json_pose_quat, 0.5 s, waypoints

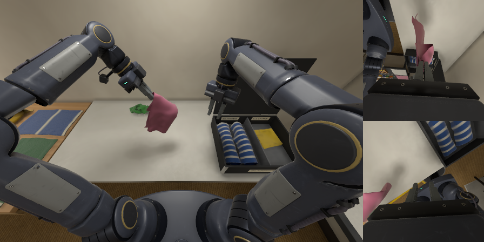R 399 -134 332, -17 12 -98, -55 -84 0, 29. L 445 122 388, 1 -52 -86, 100 1 0, 2. Base. Head 0 49. Camera 50 1 686, 66 0 -75, 0 -100 0
{"right": {"position": [0.399, -0.134, 0.332], "rotation": [0.031, -0.953, 0.283, 0.101], "gripper": 0.029}, "left": {"position": [0.445, 0.122, 0.388], "rotation": [0.190, 0.677, 0.685, -0.188], "gripper": 0.002}, "base": [0.000, 0.000, 0.000], "head": [0.001, 0.851]}

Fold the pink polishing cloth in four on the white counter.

{"right": {"position": [0.398, -0.146, 0.332], "rotation": [0.020, -0.972, 0.212, 0.102]}, "left": {"position": [0.445, 0.120, 0.407], "rotation": [0.154, 0.686, 0.695, -0.154], "gripper": 0.000}, "head": [-0.002, 0.850]}
